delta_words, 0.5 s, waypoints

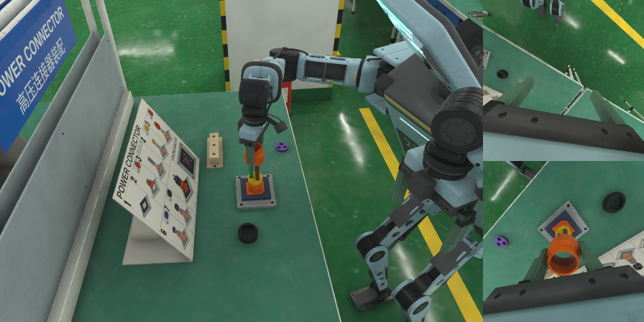R 14 735 864, -1 100 0, -40 0 -92, 57. L 293 524 432, 0 100 0, 38 0 -92, 110. Base. Camera 898, -2 66 75, 100 3 0

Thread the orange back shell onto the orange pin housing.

R down 54 away 2 ccw 56 close 8 B500500500
